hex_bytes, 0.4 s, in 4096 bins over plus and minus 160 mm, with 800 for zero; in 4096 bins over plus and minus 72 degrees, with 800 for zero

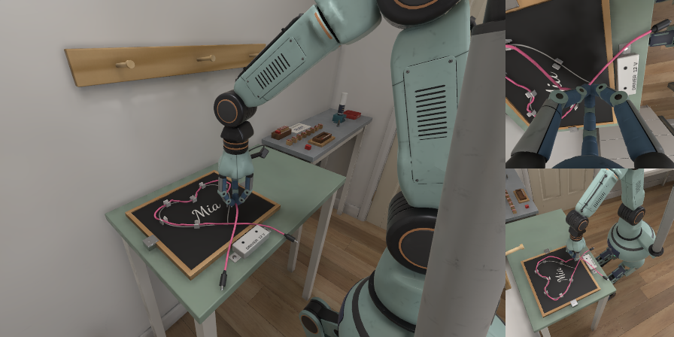R -34 399 524, -1 100 1, 13 2 -99, 0, tips 0 -5 147, 5 3 148, -10 6 148. Base. Camera 1271, 2 50 87, 100 -3 0

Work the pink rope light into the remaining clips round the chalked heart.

81D82F88C8347EA7F6BD1800800800800800800800800800800800800
